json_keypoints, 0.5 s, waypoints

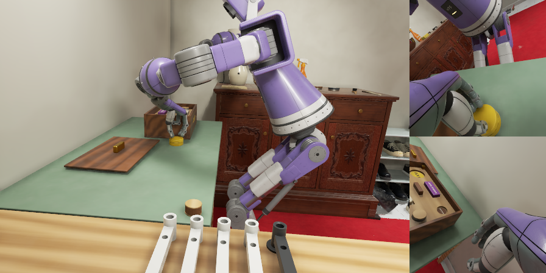R 400 -340 956, 0 1 -100, 88 47 0, 26, tips 15 26 124, 24 67 125, 6 68 125, -10 40 66. L 360 170 802, 0 -1 -100, 75 66 0, 24, tips 15 -29 124, 21 -68 126, 4 -68 126, -10 -40 65. Base. Camera 169 1154 1072, 8 -96 -27, -99 -9 4
{"right": {"points": [400.3, -340.5, 1075.9, 379.7, -350.4, 955.8, 420.3, -329.0, 955.9], "thumb": [15.2, 26.3, 124.4], "index": [23.7, 67.0, 125.4], "middle": [6.4, 67.5, 125.2], "ring": [-9.9, 40.0, 65.9]}, "left": {"points": [360.4, 171.0, 922.4, 377.1, 184.9, 802.3, 343.7, 155.7, 802.5], "thumb": [14.8, -28.9, 124.3], "index": [21.4, -68.4, 126.0], "middle": [3.7, -68.2, 126.2], "ring": [-10.0, -40.2, 65.3]}, "base": [0.0, 0.0, 0.000]}

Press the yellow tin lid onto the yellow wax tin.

{"right": {"points": [400.3, -340.5, 1075.9, 379.6, -350.4, 955.8, 420.3, -329.0, 955.9], "thumb": [14.8, 26.1, 125.1], "index": [23.9, 66.8, 125.7], "middle": [6.4, 67.8, 125.6], "ring": [-10.0, 40.0, 66.0]}, "left": {"points": [360.4, 171.1, 917.0, 375.9, 183.9, 796.9, 345.0, 156.9, 797.1], "thumb": [14.7, -28.8, 124.3], "index": [21.2, -65.0, 125.3], "middle": [3.6, -64.7, 125.4], "ring": [-10.5, -40.2, 65.1]}, "base": [-0.1, 0.0, 0.000]}
